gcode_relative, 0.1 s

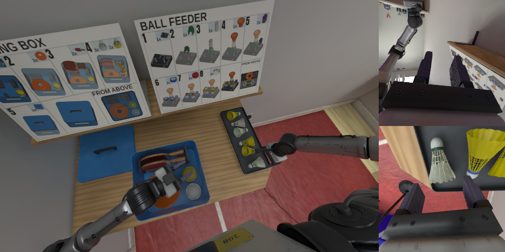R 197 -461 889, -15 19 -97, 98 -9 -17, 75. L 274 -27 1112, 23 -94 -27, 97 24 1, 36. Base. Head -21 67. Camera 215 -21 1655, 37 -14 -92, -35 -94 0

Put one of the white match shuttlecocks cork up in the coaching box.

T1 G91 G1 X-1.3 Y0.7 Z-4.1 A0.0 B0.0 C-0.8 S74.5
